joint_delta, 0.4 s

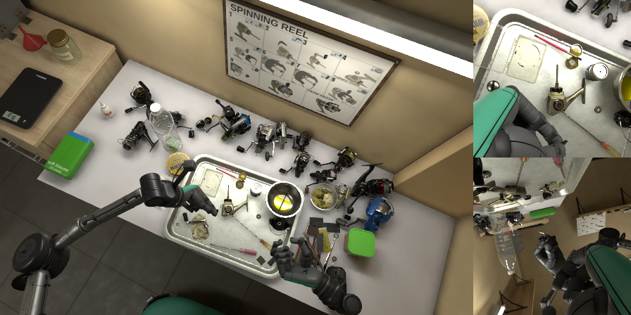R joints 26 62 -28 103 157 -49 134, 535 -168 199, 68 61 41, -40 77 -50, 10, tips 17 29 107, 18 65 107, 6 44 74, -10 40 66, -22 39 59. L joints 68 39 -52 98 76 -81 103, 544 46 154, -21 -81 -55, -59 -34 73, 0, tips 16 -40 124, 16 -53 126, 6 -44 67, -10 -42 60, -21 -40 55. Torso joints 199. Base. Camera 399 -78 1039, 34 12 -93, 35 -94 0

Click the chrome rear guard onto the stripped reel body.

R438411526587350583572500t500500500i500500500m499500500r500500500l500500500 L401543573540575614536500t501494498i501506499m500500500r500500499l501500500
